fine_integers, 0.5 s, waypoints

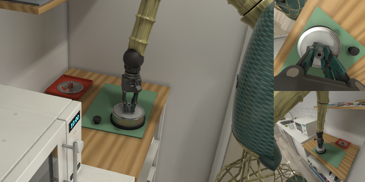R 607 -152 84, 1 0 -100, 93 37 1, 21. Base. Camera 311 1070 860, 19 -85 -48, -96 -26 8
60729,-15188,8425,17560,25988,53,2133,0,0,0

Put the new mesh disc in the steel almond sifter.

60769,-15140,5016,17695,25960,121,0,42,1,-1
